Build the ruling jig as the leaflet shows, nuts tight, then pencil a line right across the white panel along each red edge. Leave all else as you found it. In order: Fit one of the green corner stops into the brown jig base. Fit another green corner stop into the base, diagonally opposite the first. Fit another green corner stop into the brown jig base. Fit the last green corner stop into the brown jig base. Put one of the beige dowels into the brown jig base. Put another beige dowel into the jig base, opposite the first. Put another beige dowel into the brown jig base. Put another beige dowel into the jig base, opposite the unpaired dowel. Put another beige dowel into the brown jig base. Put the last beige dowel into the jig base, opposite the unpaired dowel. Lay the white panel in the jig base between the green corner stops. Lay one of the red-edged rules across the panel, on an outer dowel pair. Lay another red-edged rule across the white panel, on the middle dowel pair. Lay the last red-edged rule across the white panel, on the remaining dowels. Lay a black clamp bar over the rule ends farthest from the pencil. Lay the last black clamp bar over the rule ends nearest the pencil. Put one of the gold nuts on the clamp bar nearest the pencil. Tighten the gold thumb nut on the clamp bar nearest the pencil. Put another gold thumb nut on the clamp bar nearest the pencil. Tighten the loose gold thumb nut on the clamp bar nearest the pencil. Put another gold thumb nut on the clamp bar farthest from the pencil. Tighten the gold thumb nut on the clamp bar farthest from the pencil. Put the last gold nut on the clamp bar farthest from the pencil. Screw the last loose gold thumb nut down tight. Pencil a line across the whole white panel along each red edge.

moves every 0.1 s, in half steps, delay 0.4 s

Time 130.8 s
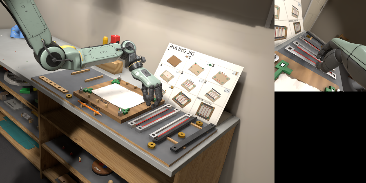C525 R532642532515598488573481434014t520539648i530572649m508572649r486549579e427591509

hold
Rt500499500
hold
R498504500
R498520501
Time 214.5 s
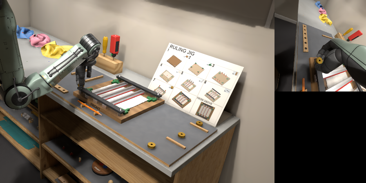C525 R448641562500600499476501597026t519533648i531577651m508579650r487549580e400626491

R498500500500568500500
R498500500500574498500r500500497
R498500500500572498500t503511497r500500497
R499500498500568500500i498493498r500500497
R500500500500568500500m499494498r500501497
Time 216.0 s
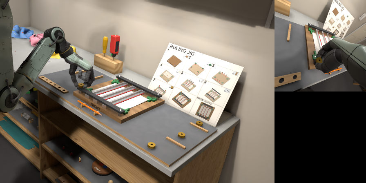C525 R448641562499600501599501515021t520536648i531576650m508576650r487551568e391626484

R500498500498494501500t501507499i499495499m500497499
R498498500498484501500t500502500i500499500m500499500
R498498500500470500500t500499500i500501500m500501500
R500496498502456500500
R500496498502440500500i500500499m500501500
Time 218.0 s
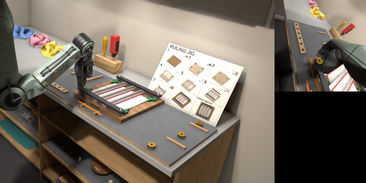C525 R448641562500600499488501599030t520532648i531581650m508581650r487548577e397626490

R500502500500502502500t500503500i500497500m500496500
R500502500500506502500t500504500i500496500m500495500
R498500500498510500500m500495500
R498500500498514500500t500503500i500499500m500500499
R498500500500526500500t500502500m500498499
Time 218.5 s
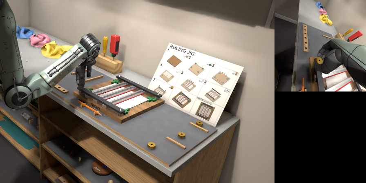C525 R449641562500600499474501597030t520531648i530581650m508581650r487548580e400626492

R498500500500540500500t501506498i500497499m500495498r500500498
R500500500500554500500t501511497i499495499m500493498r500500496
R498500500500568498500m500493498
R498500500500574498500t501511498i499495499m500493498r500500496
R498500500500572498500r500500497
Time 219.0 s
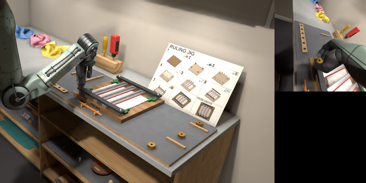C525 R448641562499600498487502599025t519535649i530578650m508578650r487548580e397626490

R500500500500570498500r500500497
R500500500500568500500t502510497m499492497r500501497
R500500500500568500500
R500500500500568498500r500501497
R498498500499568498500
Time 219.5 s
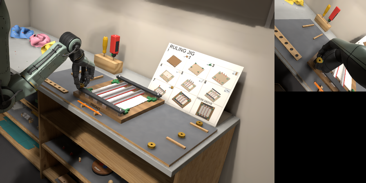C525 R448641562498600499547502588021t519536648i530577650m508577650r487548574e387626481

R498498500498570500500m500494498r500501497
R500500502500574500500
R500498502500568500500
R500498500500540502500r500501499
hold
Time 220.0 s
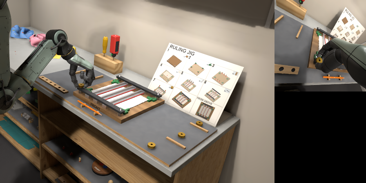C525 R448641562499600500591501541021t520536648i530577650m508577650r487550570e388626480

Rt500507498i500496499m500494498
Ri500497499m500495498
R498498500498498500500t500504499i500498499m500497499
R498498500500494500500t500501500i499500500m500499500
R500498500500484500500t500499500m500501500
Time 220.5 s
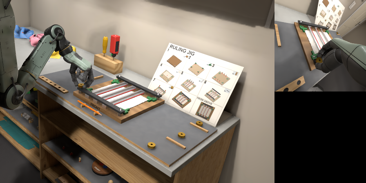C525 R448641562498600501600502497021t520536648i530577650m508577650r487551567e392626488

R500498500500468500500i500501500
R500496500500452500500t500499500m500501500
R500496498500438500500i500501500m500501500
R500496498502432500500t500498500i500502500m500502500
R499498498502430500500
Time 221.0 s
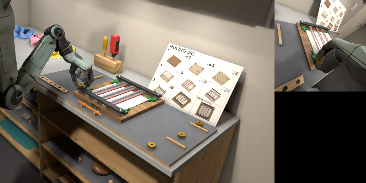C525 R448641562498600500600502503024t520535648i530578650m508578650r487551567e392626487

R500498500502432500500r500499501
R500500500502434500500m500501499r500498506
R500500498502432500500
R502500499502432500500t499499500r500499507
R502500500500430500500r500499506
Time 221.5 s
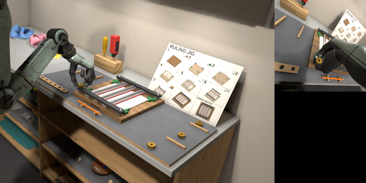C525 R448640562498600499582502557028t520533648i531580650m508580650r487551567e387626479

R500502500500428500500r500499505
R502504500500420500500r500500503
R502506499500416502500r500500502
R502502499500442502500
R502500500500476502500
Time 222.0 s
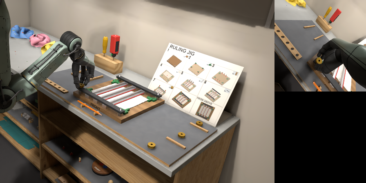C525 R448640562499600499537502593030t520532648i531581650m508581649r487549575e389626483

hold
hold
R500500500498504500500i500499500
R500502500498508500500t500503500i500496500m500496500
R498502500500512500500t500504500i500495500
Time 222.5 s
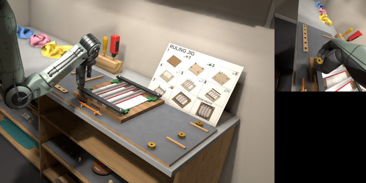C525 R449641562500600499474501597030t519532648i531581650m508581649r487548579e400626492

R498500500500518500500i500495500m500496500
R499500498500532500500t500499500i500499500m501500500
R500500498500546500500t501504499i500498499m500498499r500500499
R500500500500560500500t501509498i499496498m500496498r500500496
R500500500500572498500t501511497i499495498m499494498
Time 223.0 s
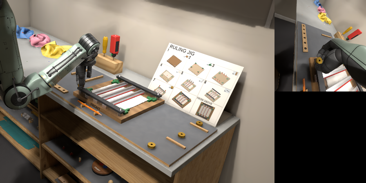C525 R449641562500600498478502598027t519533648i531578650m508579650r487548579e399626491

R498500500500574498500r500500496
R498498500500570498500t501510498i499495499r500500497
R500498500500568498500i499494499m500494498r500500497
R500500500500568498500t502509498r500501497
R500500500500568498500r500501497
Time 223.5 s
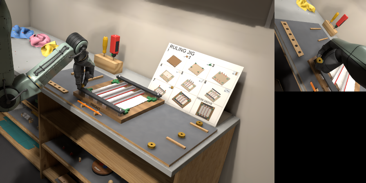C525 R448641562499600498527502596022t519536648i531576649m508578649r487548576e389626484

R500500500500568500500
R500500500500570500500r500501497
R500500500498574500500
R500498500498578500500
R500498500500556500500t500509497r500502498
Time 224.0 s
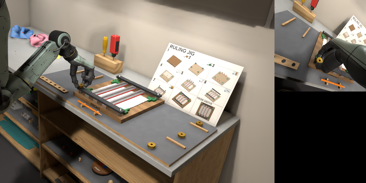C525 R448641562499600500580501560021t519537648i531576650m508578649r487549571e386626478

R500498500500524500500
hold
hold
R499500498498494501500t500506499i499496499m500497499
R499498498498484501500t500501500i500499500m500499500
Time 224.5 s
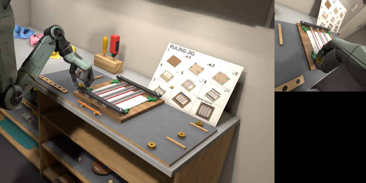C525 R448641562499600501600501502021t520536648i531576650m508577649r487550568e392626488

R499496498500470500500t500499500i500501500m500501500
R500496498502454500500
R500496500502440500500t499499500m500501500
R500496500500432500500i500500499m500501500
R500496500500428500500t500499500i500501500m500502500
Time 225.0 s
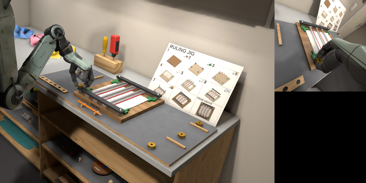C525 R448641562499600500600501500022t519536648i531576650m508577649r487552567e392626488

R500498500502430500500i500501500
R499500498502432500500t500499500m500501500r500500501
R500498498502432499500t500499500i500502500r500498505
R502498500502430499500t500499500r500498506
R502500500502428500500r500498505
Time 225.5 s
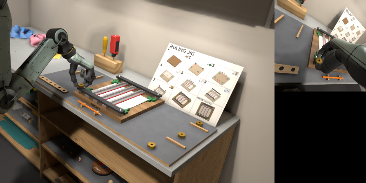C525 R448640562498600498584503554026t519534648i531579650m508580650r487552567e388626480

R500502500501428502500t500499500r500499505
R502502500500422502500r500499505
R502504500500414502500t500499501r500499505
R502502500500434502500
R502500499500470500500
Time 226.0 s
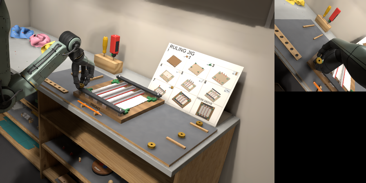C525 R448640562500600498533502594029t519533648i531581650m508581650r487550573e388626483

Rr500500501
hold
R500500502500502502500t500501500i500499500
Rt500505500i500496500m500497500
R500500500500504500500t500506500i500495500m500495500
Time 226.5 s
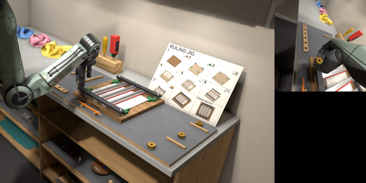C525 R449641562501600499474502597030t519532649i531581650m508581650r487548579e400626492

R500498498500510500500i500495500
R500498498500516500500t500503499i500499500m500499500
R500500500500526500500t501508497i499497498m500497498r500500498
R498500500500540500500t502512496i499495498m500495497r500500496
R498500500500556498500
